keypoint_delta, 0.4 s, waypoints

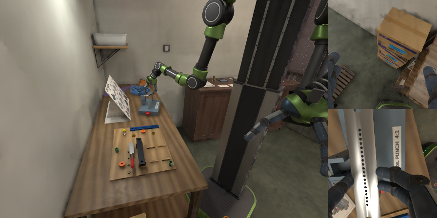R -92 466 1199, 0 100 0, 100 0 -8, 34, tips 0 -52 145, 12 -1 141, -12 -2 140. L 282 236 266, -46 77 -44, -69 0 73, 126, tips 0 75 145, 12 -74 147, -12 -74 147. Base. Camera 618, 1 45 89, 100 -2 0

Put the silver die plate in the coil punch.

R515512478501494537471500541t500521499i500486490m500486491 L500500500501500500501500500 B500500500
